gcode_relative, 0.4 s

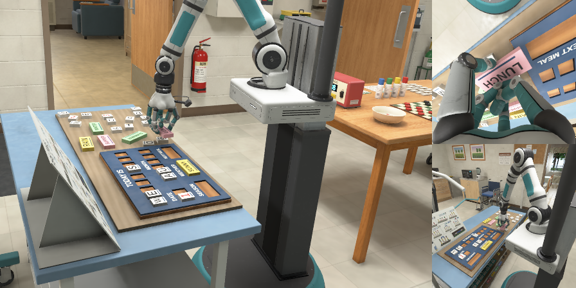R 432 -113 79, 4 -2 -100, 98 20 3, 36, tips 0 -37 146, -20 7 93, 11 17 148, -12 17 148, 13 4 122. Base. Camera 806 1489 684, -33 -87 -37, -94 33 7

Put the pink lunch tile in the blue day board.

G91 G1 X-3.0 Y89.5 Z-0.4 A-0.5 B-1.3 C-1.9 S20.7
